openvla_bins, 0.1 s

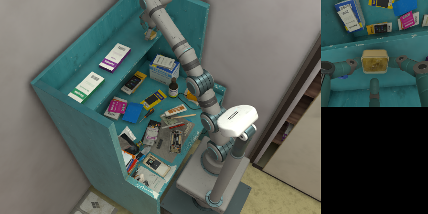R -62 -409 1617, -25 33 91, -93 19 -32, 50, tips 0 -36 179, 33 20 179, -26 15 176. Camera 1677, -1 -54 -84

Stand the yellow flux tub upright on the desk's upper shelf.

125 127 135 128 128 128 48 128 128 128 128 128 128 128 128 128
